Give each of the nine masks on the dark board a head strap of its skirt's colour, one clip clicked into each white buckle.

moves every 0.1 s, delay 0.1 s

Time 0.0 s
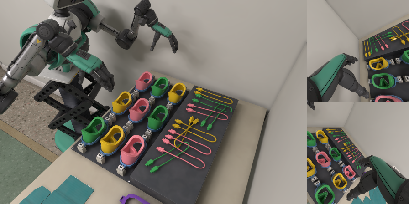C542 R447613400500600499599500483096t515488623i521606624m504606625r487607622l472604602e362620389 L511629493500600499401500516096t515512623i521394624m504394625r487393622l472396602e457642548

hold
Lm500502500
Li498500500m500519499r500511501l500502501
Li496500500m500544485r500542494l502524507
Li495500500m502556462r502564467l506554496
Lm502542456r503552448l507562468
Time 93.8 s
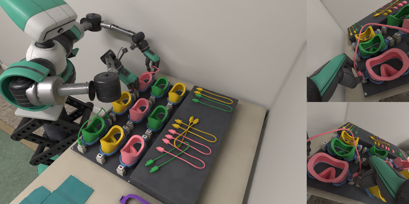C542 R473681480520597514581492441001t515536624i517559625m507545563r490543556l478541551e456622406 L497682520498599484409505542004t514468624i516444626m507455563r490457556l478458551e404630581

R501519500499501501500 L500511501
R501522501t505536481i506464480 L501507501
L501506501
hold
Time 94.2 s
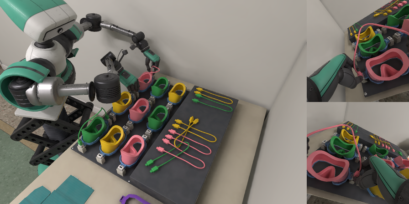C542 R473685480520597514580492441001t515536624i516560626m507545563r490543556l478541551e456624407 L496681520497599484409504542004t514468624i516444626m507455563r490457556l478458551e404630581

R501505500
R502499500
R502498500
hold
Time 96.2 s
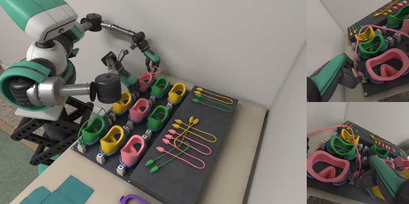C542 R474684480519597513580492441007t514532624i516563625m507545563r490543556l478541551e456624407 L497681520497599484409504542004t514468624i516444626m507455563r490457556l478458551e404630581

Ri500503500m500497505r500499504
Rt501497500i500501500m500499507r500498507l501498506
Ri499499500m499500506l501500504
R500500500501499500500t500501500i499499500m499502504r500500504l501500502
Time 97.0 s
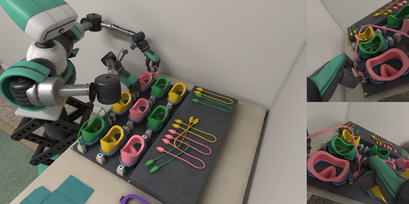C542 R474683480518597518583495445010t515529624i515565625m506543573r490541565l478539558e456623403 L497681520497599484409504542004t514468624i516444626m507455563r490457556l478458551e404630581

R502494499504493500500m500500501
R501496500503495500500l501500501
Rr500499500
hold
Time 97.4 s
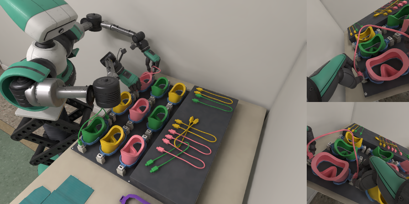C542 R474681480516596523587497451010t515529624i515565625m506543574r490541566l479539559e456622399 L497681520497599484409504542004t514468624i516444626m507455563r490457556l478458551e404630581

hold
Rt500504500i500495500
hold
Rt500504500i501495500
Rt500504500i501495500
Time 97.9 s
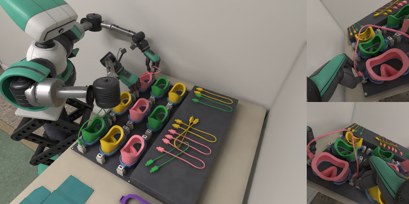C542 R474681480516596523587497450005t515532624i515561626m506543574r490540566l479539559e456622399 L497681520497599484409504542004t514468624i516444626m507455563r490457556l478458551e404630581

Rt500502499i500497499
Rt501507498i501492497m500500498r500501498l500500499
Rt501512496i502488495m500500497r500500497l500500497
hold
Rt501513496m500500497r500500497
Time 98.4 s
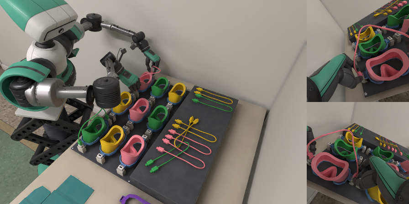C542 R474681480516596523587497450003t515533624i516559625m506543572r490540564l479540557e456622399 L497681520497599484409504542004t514468624i516444626m507455563r490457556l478458551e404630581

Rm500500497r500500497l501501498
Rm500500497l501501498
Rm500500497r500500497l501501498
Rm500500497l500500498
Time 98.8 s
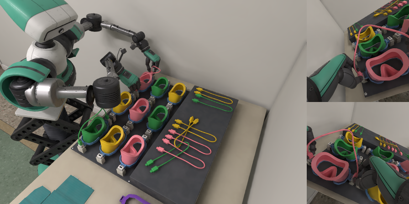C542 R474681480516596523587497450003t515533624i516559625m506544568r490540560l479540555e456622399 L497681520497599484409504542004t514468624i516444626m507455563r490457556l478458551e404630581

hold
Rm500500497r500501497l500500498
hold
hold
R501504500t502521492i503480492m500501499r499502500l500501499e500498500
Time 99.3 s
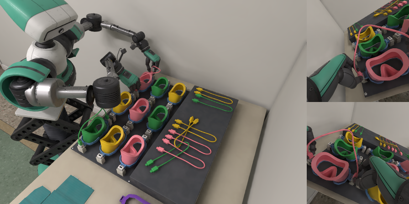C542 R474681480516596523587497450003t515533624i516559625m506544565r491541557l479541552e456622399 L497681520497599484409504542004t514468624i516444626m507455563r490457556l478458551e404630581

R500508501t504533484i506468483r499502500l500501500
R500510501500500501500t505536482i507465481
R499513501r500501499l500500499
R499515500i507465480m500500499
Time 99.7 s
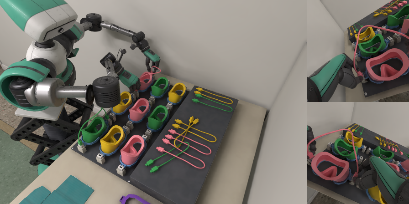C542 R474682480517596523587497450002t516535623i516559625m507545564r490543557l478541552e456622399 L497681520497599484409504542004t514468624i516444626m507455563r490457556l478458551e404630581

R499517501
R500517501
hold
R501510500
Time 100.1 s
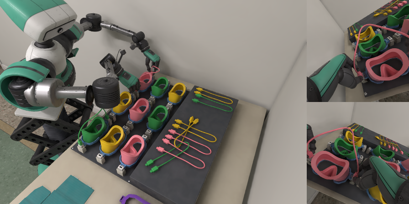C542 R474683480517596524587497450002t516535623i516559625m507545563r490543556l478541551e456623399 L497681520497599484409504542004t514468624i516444626m507455563r490457556l478458551e404630581

R502505500
R502504500
hold
hold
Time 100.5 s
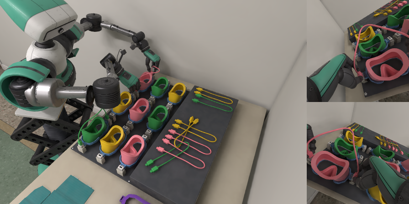C542 R474683480516596523587497450002t516535624i516559625m507545563r490543556l478541551e456623399 L497681520497599484409504542004t514468624i516444626m507455563r490457556l478458551e404630581

R501504501t502519493i503481492 L500506501t502480494i503520492
Rt500501500i500499500 L500505501t500501500i500501500
R501502500t500499500i500501500 L500503500i498499500
R501501500t500499500i500502500 L500501498t499502500i491498499
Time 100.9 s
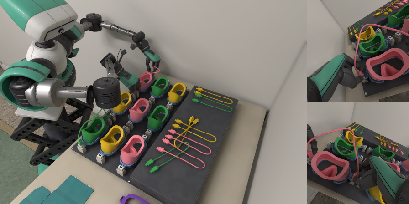C542 R474683480516596523587497450005t516533624i516560625m507545563r490543556l478541551e456623399 L497682520496599484409503541006t514470624i520442627m507455563r490457556l478458551e404630581

R501500500t500499500i500502500 L500499499t500502500i497499499
R501498500t500498500i500502500 L500497500t500502500i499498500
R500493499t500493500i500507500m500500503r500498503l500500502 L500494501t501506500i498491499m500502503r500501502l501502502
R499487498t500492500i499506500m500499504r500497504l500499503 L501489501t501504500i498492499m500501504r500502506l500501502
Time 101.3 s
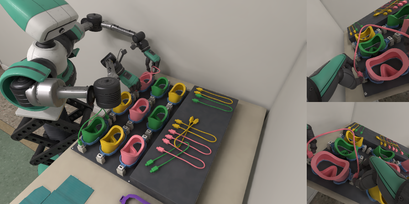C542 R474682480516596523587498450010t516529624i516563625m507545563r490543557l478541551e456622399 L497681520496599484409503542010t514472624i516439626m507455564r490457557l478458551e404630581

R498478497t500495500i499505500m500499508r500498506l501498506e500487495 L502480502t501501500i499495499m499501507r500501505l501502506
R497470496m500499507r500500504l500499504e499482494 L503471504t500497500m499500504r500501503l500501505
R497460495m500499504r500500503e498479493 L503460506r500500502l500501503
R496453494500500499500i500501500m500500502r500500502l500500502e497478492 L504452506t500498500m500500502r500500502l500500502
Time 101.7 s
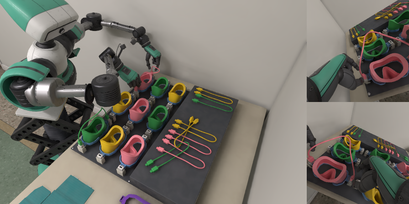C542 R473670479516596523587498450016t515524624i515568625m507543571r490541562l478540556e456616397 L498670521496599484409503542013t515473624i515434625m506456569r490459562l478460557e405628581

R496451493m500500502r500500502e496472491 L504449506m500499503r500500502l500500502
R496453494r500500502e493463492 L504450505500500499500m500499503r500500502
R498463495m500500502r500500502l501500502e492466493 L503461505m500500502r500500502
R498474497m500501502e492471494 L502473503m500500502l501500501
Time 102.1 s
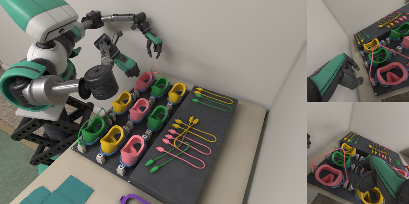C542 R472652476517596523587497450017t515524624i515569625m507543573r490540565l478539558e453604393 L499651524498599484409504541012t515472624i515434625m506456572r490459564l478460559e407625581

R498488499e495483496 L501487502r500501502
Lm500500502
R501500500
hold
